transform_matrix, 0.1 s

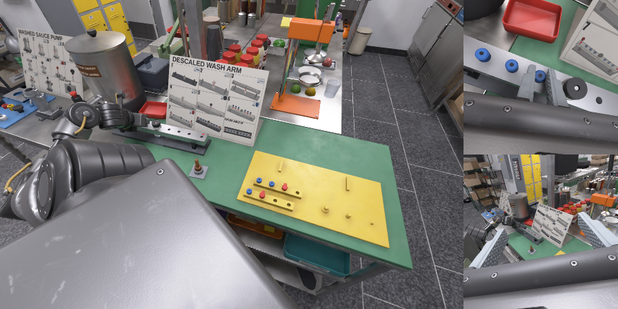R 326 13 581, 20 97 -11, 97 -19 15, 110. L 250 801 84, 54 50 -68, 68 -74 0, 17. Base. Head 50 49. Camera 101 61 631, 42 50 -75, 76 -64 0
right matrix: -0.123 0.972 0.202 0.326 0.132 -0.186 0.974 0.013 0.984 0.146 -0.105 0.581; gripper: 0.110
left matrix: 0.502 0.676 0.539 0.250 0.459 -0.737 0.496 0.801 0.733 -0.002 -0.680 0.084; gripper: 0.017
base: 0.000 0.000 0.000
head: 0.870 0.852

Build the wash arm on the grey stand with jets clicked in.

right matrix: -0.123 0.972 0.202 0.325 0.131 -0.186 0.974 0.011 0.984 0.146 -0.104 0.581
left matrix: 0.498 0.676 0.543 0.250 0.454 -0.737 0.501 0.800 0.739 -0.003 -0.674 0.088; gripper: 0.032
